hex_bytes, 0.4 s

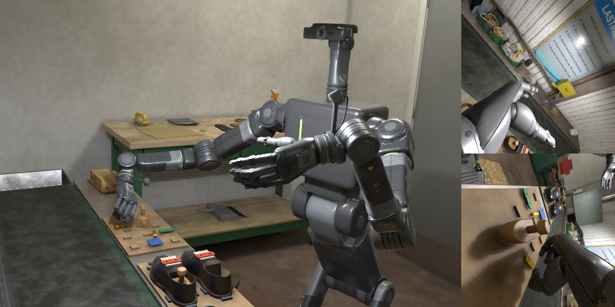R -357 656 1620, -38 85 -37, 63 -6 -78, 15, tips 17 26 106, 17 68 108, 7 43 74, -10 40 66, -21 39 60. L 49 243 1004, -83 12 54, 49 -29 82, 96, tips 15 12 123, 21 -106 124, 4 -106 125, -13 -107 122, -28 -104 102. Base. Camera 688, 1 24 97, 100 -4 0

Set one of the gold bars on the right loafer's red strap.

815807817800800800D838008008008087F3801800800800800800800800800800800800800800800800000800800800800800800800800800800800800800800800800800800
